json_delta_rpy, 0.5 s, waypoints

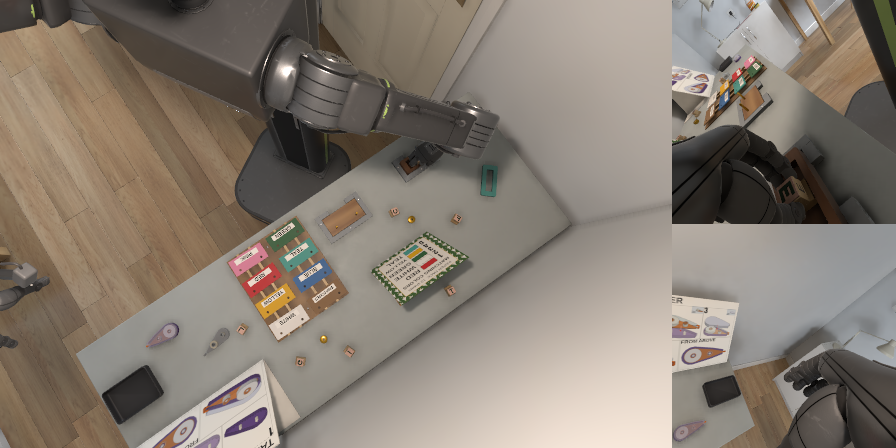R 566 -50 564, 0 0 -100, 100 0 0, 81, tips 13 -10 103, 18 89 104, 3 90 105, -11 90 102, -24 88 86. L -114 427 36, 2 -1 -100, -86 51 -2, 17, tips 12 -26 104, 19 -55 105, 5 -55 105, -9 -36 47, -18 -35 42. Base. Camera 326 348 1162, -13 -5 -99, -42 91 1

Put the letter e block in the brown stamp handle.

{"right": {"position": {"x": 0.1, "y": 0.4, "z": 0.0}}, "left": {"position": {"x": 8.6, "y": -5.9, "z": 0.6}, "rotation": {"roll": -0.3, "pitch": 0.5, "yaw": 0.0}, "grip": 0.03, "thumb": {"thumb_x": 2.0, "thumb_y": -16.1, "thumb_z": -5.0}, "index": {"index_x": -1.0, "index_y": 8.9, "index_z": -2.9}, "middle": {"middle_x": -0.3, "middle_y": 9.6, "middle_z": -3.7}, "ring": {"ring_x": -0.3, "ring_y": 0.6, "ring_z": -0.2}, "little": {"little_x": 0.3, "little_y": 0.0, "little_z": -0.1}}}
